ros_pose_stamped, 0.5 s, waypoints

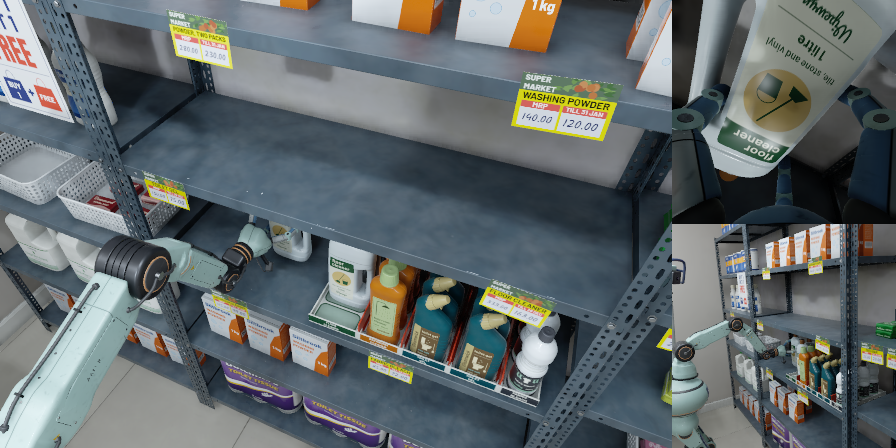R 816 17 137, 100 -9 1, 9 100 1, 125, tips 0 -71 147, 61 36 146, -61 36 147. Base. Camera -35 -556 1071, 66 30 -69, 42 -91 0
pose: {position: {x: 0.8157, y: 0.0175, z: 0.1374}, orientation: {x: 0.036, y: 0.704, z: -0.031, w: 0.708}}
gripper: {position: 0.1250}
thumb: {thumb_x: 0.0000, thumb_y: -0.0706, thumb_z: 0.1468}
index: {index_x: 0.0608, index_y: 0.0358, index_z: 0.1465}
middle: {middle_x: -0.0606, middle_y: 0.0356, middle_z: 0.1466}
base: {forward: 0.0000, left: 0.0000, turn_left: 0.000}

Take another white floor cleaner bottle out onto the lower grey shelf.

pose: {position: {x: 0.7581, y: 0.0090, z: 0.1376}, orientation: {x: 0.032, y: 0.703, z: -0.034, w: 0.709}}
gripper: {position: 0.1258}
thumb: {thumb_x: 0.0000, thumb_y: -0.0701, thumb_z: 0.1470}
index: {index_x: 0.0613, index_y: 0.0365, index_z: 0.1464}
middle: {middle_x: -0.0604, middle_y: 0.0362, middle_z: 0.1464}
base: {forward: 0.0003, left: 0.0000, turn_left: 0.000}
